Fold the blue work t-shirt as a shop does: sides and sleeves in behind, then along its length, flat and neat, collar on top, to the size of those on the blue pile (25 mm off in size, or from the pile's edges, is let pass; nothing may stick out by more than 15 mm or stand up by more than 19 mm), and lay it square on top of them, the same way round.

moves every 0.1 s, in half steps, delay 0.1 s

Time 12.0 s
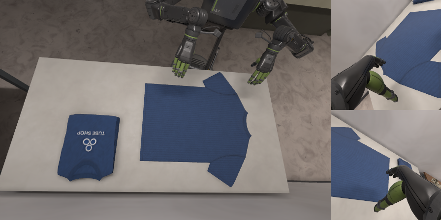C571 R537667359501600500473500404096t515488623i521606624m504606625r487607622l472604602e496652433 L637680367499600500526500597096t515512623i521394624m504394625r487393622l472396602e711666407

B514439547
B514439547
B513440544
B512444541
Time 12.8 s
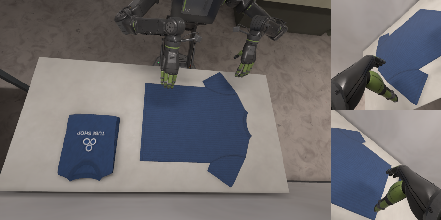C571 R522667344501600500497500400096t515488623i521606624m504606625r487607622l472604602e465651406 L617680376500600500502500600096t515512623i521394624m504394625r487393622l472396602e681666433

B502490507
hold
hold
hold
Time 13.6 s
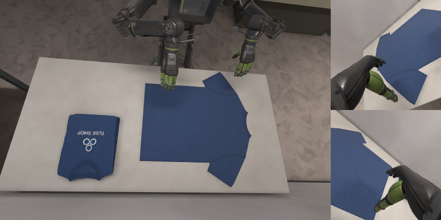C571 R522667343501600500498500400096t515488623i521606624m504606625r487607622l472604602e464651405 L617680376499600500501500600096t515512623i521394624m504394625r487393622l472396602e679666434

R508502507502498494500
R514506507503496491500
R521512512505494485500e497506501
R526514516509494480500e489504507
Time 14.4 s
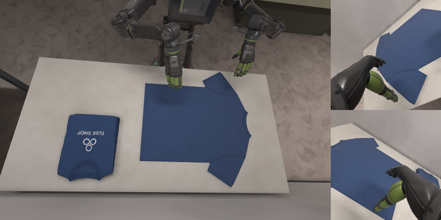C571 R535673350529595514508512401096t515488623i521606624m504606625r487607622l472604602e461655407 L617680376499600500501500600096t515512623i521394624m504394625r487393622l472396602e679666434

R552506539524496456500e485522512
R554498545529498449500e485522512
R554488546532500446500e485520512
R550480545537502443500e485524514
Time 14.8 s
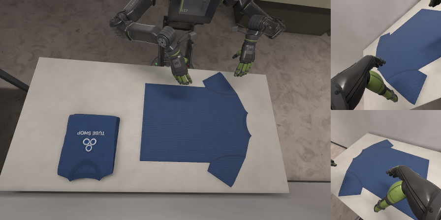C571 R548672360560573532518528406096t515488623i521606624m504606625r487607622l472604602e458660409 L617680376499600500501500600096t515512623i521394624m504394625r487393622l472396602e679666434

R546466544541506438500e484524516
R538456537546510436500e481526519
R526446528553512434500e480526521
R514438515558516431500e479526522
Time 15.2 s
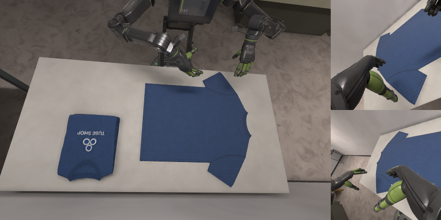C571 R558661368587522544530547417096t515488623i521606624m504606625r487607622l472604602e454665413 L617680376499600500501500600096t515512623i521394624m504394625r487393622l472396602e679666434

R500434500562520433500e481526523
R484438484568524433500e481526525
R470444466575528433500e480526527
R452460449578530434500e479526529
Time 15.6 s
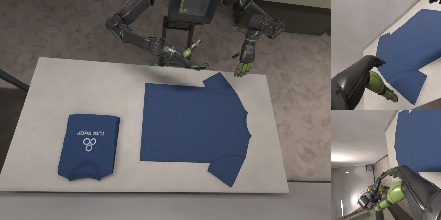C571 R556645363588457521546565440096t515488623i521606624m504606625r487607622l472604602e449670419 L617680376499600500501500600096t515512623i521394624m504394625r487393622l472396602e679666434

R438478436580532437500e482522528
R426502427583534438500e481522529
R417528422586536441500e481520529
R412556424590536445500
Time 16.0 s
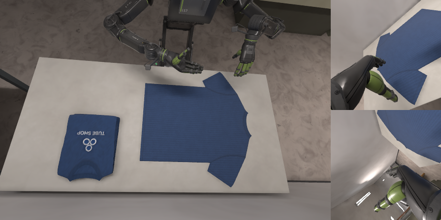C571 R539645345556426462566567468096t515488623i521606624m504606625r487607622l472604602e445675425 L617680376499600500501500600096t515512623i521394624m504394625r487393622l472396602e679666434

R409582434591538447500
R408608448591540452500
R412626467593538454500e483510530
R417636488591538458500e486510529
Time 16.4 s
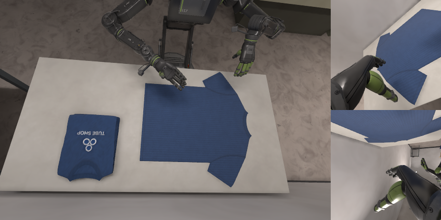C571 R517669331513460409584553488096t515488623i521606624m504606625r487607622l472604602e440678432 L617680376499600500501500600096t515512623i521394624m504394625r487393622l472396602e678666434

R423632507589538459500e487506525
R431614520586540456500e487498519
R439592527582542453500e490490509
R448566533575542450500e488484509
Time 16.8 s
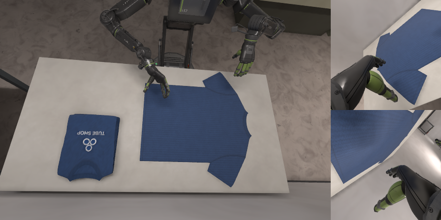C571 R500698334480525405595528488096t515488623i521606624m504606625r487607622l472604602e437678437 L617680376499600500501500600096t515512623i521394624m504394625r487393622l472396602e678666434

R458542534569544450500e490482503
R468524537564544451500e494482500
R477512541559542453500e493482502
R485504541553538457500e493484502
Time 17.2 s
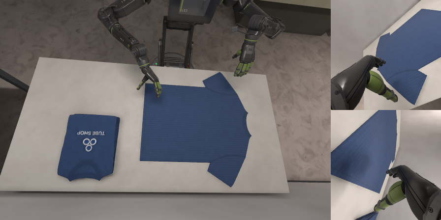C571 R492707345474578443592501460096t515488623i521606624m504606625r487607622l472604602e435673438 L617680376499600500501500600096t515512623i521394624m504394625r487393622l472396602e678666434

R492498542549536462500e493486502
R496492541546532465500e496486499
R499488540540528470500e495488502
R502488537536524475500e495488502
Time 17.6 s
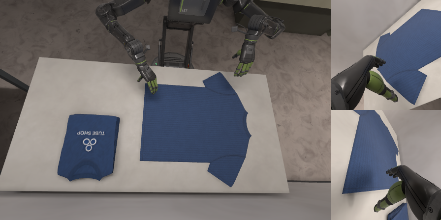C571 R492707354485595473581496441096t515488623i521606624m504606625r487607622l472604602e434670439 L617680376499600500501500600096t515512623i521394624m504394625r487393622l472396602e678666434

R503486533531522479500
R503486529527518484500
R504488525522514486500
R504490518517510489500
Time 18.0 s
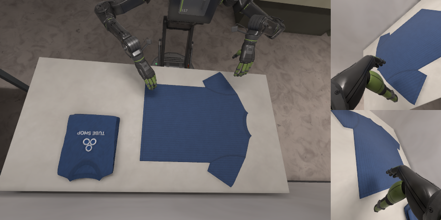C571 R493704361497600495571499430096t515488623i521606624m504606625r487607622l472604602e433669439 L617680376499600500501500600096t515512623i521394624m504394625r487393622l472396602e678666434

R502492513511506493500
R500494506
hold
R501498503500500500500
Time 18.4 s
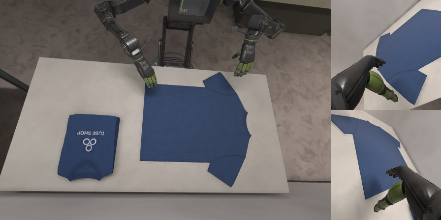C571 R493703363500600500569500428096t515488623i521606624m504606625r487607622l472604602e433668439 L617680376499600500501500600096t515512623i521394624m504394625r487393622l472396602e678666434

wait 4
R501496504
hold
hold
hold
R501502503t500508501i500493501m500492500r500492500l500494503 L501506504t500492501i500507501m500508500r500508500l500506503
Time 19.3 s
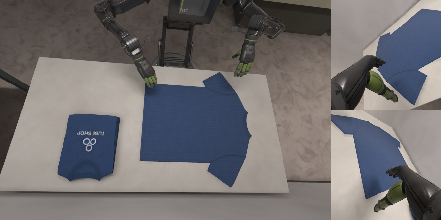C571 R493703363500600500569500428096t515488623i521606624m504606625r487607622l472604602e433668439 L617680376499600500501500600096t515512623i521394624m504394625r487393622l472396602e678666434

R501506503t500512501i500488501m500488500r500488500l500491505 L499516508t500489501i500512501m500512500r500512500l500509505
R499510502t500513501i500486501m500488500r500488500 L500522511t500486501i500514501m500512500r500512500
R499510502t500512500i500489500m500488500r500488500l501494503 L500524511t500488500i500511500m500512500r500512500l501506503
R499510502t500512500i500489500m500488500r500488500l501491503 L500526511t500488500i500511500m500512500r500512500l501509503
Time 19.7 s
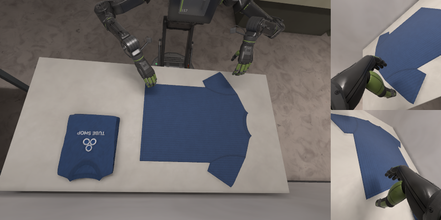C571 R493705363500600500569500428073t515503625i521590626m504592625r488592622l472595607e433669439 L617685378499600500501500600073t515497625i521410626m504408625r488408622l472405607e680668437

R499512502t500512500i500489500m500488500r500488500l501490502 L500528511t500487500i500511500m500512500r500512500l500510502
R499514502t500512500i500489500m500488500r500488500l500487501 L500532513t500488500i500511500m500512500r500512500l500513501
R501514503t500501500i500500499m500499500r500495500l499494499 L500534513t499500500i500500499m500501500r500506500l499506499
R501514503t500508499i500496499m500498499r500495500l499494498 L501534515501502498500t500493499i500504499m500502499r500505500l500506498
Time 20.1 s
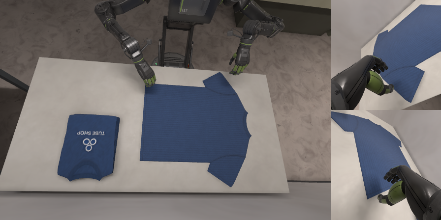C571 R493709363500600500569500428048t515516625i521578625m504579625r488578622l473579610e433670440 L617692380499600500501500600048t515484625i521422625m504422625r488422622l473421610e681669441

R499514502t500502500i500495500m500495500r500496500l499502499 L501536515t500498500i500505500m500505500r500504500l500498499
R499516502t500503500i500496500m500495500l500497500 L501538515t500496500i500504500m500505500l500503500
R499516502t500502500i500497500m500496500 L501538515t500498500i500503500m500504500
R501516503t500510499i500496500 L502536513t501490499i500504500l500503500
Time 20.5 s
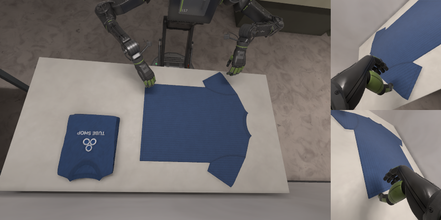C571 R493713363500600500569500428041t515519624i521575625m504575625r488574622l472577609e433671441 L617701383500600500502500600041t515481624i521425625m504425625r488426622l473423609e683671445

R499516502t500502500i500499500 L500536513t501500500i500499500m499500500
R499516502t500507499i500496500m500497500 L501538515t500492499i500504500m500503500
R499516502t500496500i500501500m500499500 L501538515t499503500i500499500m500501500
R499516502 L500534513
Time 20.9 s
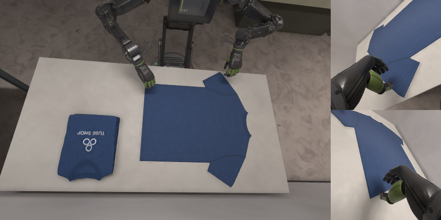C571 R493717363500600500569500428032t515525624i521571625m504572625r488574622l472576609e433672441 L617710385500600500502500600032t515475624i521428625m504428625r488426622l473424609e684672449

R499514502 L500532513
R501514503 L500532513500502500500
R501512503 L502530513
R499510502 L502528511
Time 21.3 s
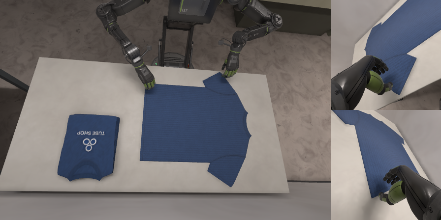C571 R493720363500600500569500428038t515520624i521573625m504573625r488574622l472576609e434674441 L617717388500600500502500600037t515479624i521427625m504427625r488426622l473424609e685673452

R499510502 L500526511
R499510502 L499522510
R501506503501500498500 L499516508
R501502503 L500508506
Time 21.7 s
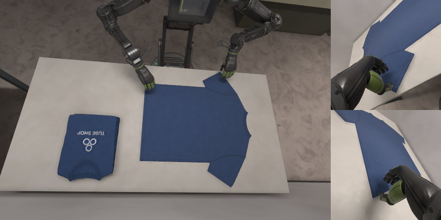C571 R493723363500600500569500428038t515520624i521573625m504573625r488574622l472576609e434674442 L617722389499600500502500600037t515479624i521426625m504427625r488426622l473424609e685674454

L501502503
hold
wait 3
L499496502
L501496503
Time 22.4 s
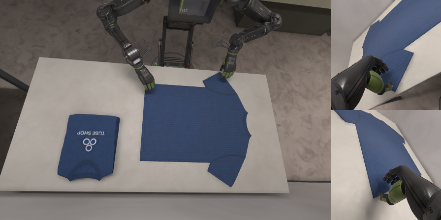C571 R493723363501600500569500428038t515520624i521573625m504573625r488574622l472576609e434675442 L617723389499600500502500600037t515479624i521426625m504427625r488426622l473424609e685674454

L501496503
hold
hold
R502504501 L502504501
R504510501 L504510499
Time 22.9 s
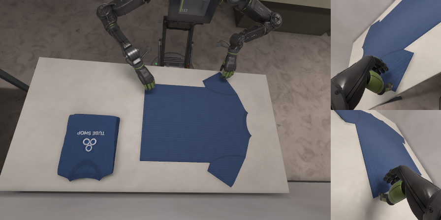C571 R493723363501600500569500428038t515520624i521573625m504573625r488574622l472576609e434675441 L618723389499600500502500600037t515479624i521426625m504427625r488426622l473424609e685674454

R506514502 L506514500
R506516502 L506516500
R505516504 L506518500
R503516503 L504516499
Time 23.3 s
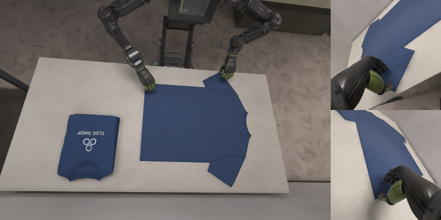C571 R494727363501600500569500428038t515520624i521573625m504573625r488574622l472576609e435676441 L619727389499600500502500600037t515479624i521426625m504427625r488426622l473424609e685674456

R501514503 L504514501499500497500
R501514503 L499512502
R501512503 L499510502500500500500
R499508502 L499510502
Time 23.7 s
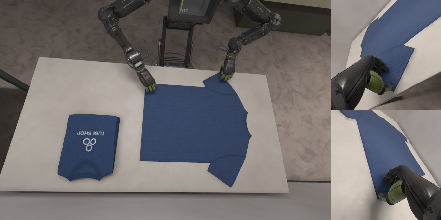C571 R495730364500600500569500428038t515520624i521573625m504573625r488574622l472576609e435678441 L619730389500600500502500600037t515479624i521426625m504427625r488426622l473424609e685675456

R499506502 L499508502
R501504503 L499504502
hold
R499498502
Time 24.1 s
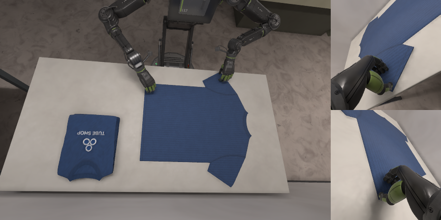C571 R495732364500600500569500428038t515520624i521573625m504573625r488574622l472576609e435678441 L619731389500600500502500600037t515479624i521426625m504427625r488426622l473424609e684676456

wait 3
R499502502 L501502503
R499504502 L501504503
R501504503 L499506502
R502504501 L499506502
L501506503
